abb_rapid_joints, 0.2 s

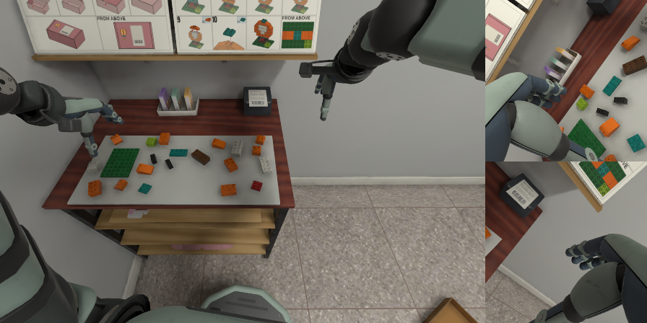R joints 153 14 41 96 46 -22 -11, 550 -117 1104, 0 0 -100, 100 0 0, 81, tips 13 -10 103, 18 89 104, 3 90 105, -11 90 102. L joints 166 -14 -58 126 -51 -19 -18, 401 347 1080, 0 0 -100, -100 0 0, 81, tips 13 10 103, 18 -89 104, 3 -89 105, -11 -90 102. Torso joints 673. Base. Camera 127 10 1399, 60 8 -79, 14 -99 0
T_ROB_R: MoveAbsJ [153.5,14.0,41.4,95.6,46.4,-21.8,-11.1], vmax, fine, tool0;
T_ROB_R: g_MoveTo 80.6;
T_ROB_R: Set_thumb [12.5,-10.3,103.3];
T_ROB_R: Set_index [17.8,89.0,104.3];
T_ROB_R: Set_middle [3.3,89.6,105.3];
T_ROB_R: Set_ring [-10.6,89.9,102.2];
T_ROB_L: MoveAbsJ [165.8,-13.8,-57.9,125.8,-51.5,-18.9,-17.7], vmax, fine, tool0;
T_ROB_L: g_MoveTo 80.6;
T_ROB_L: Set_thumb [12.6,10.3,103.3];
T_ROB_L: Set_index [17.7,-89.0,104.3];
T_ROB_L: Set_middle [3.4,-89.5,105.3];
T_ROB_L: Set_ring [-10.5,-90.1,102.1];
Set_torso [673.0];
Set_base [0.0,0.0,0.0];

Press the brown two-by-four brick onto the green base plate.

T_ROB_R: MoveAbsJ [153.4,14.0,41.4,95.5,46.4,-21.8,-11.1], vmax, fine, tool0;
T_ROB_L: MoveAbsJ [165.7,-13.9,-57.8,125.8,-51.5,-18.8,-17.6], vmax, fine, tool0;
Set_base [-2.7,11.2,-6.4];
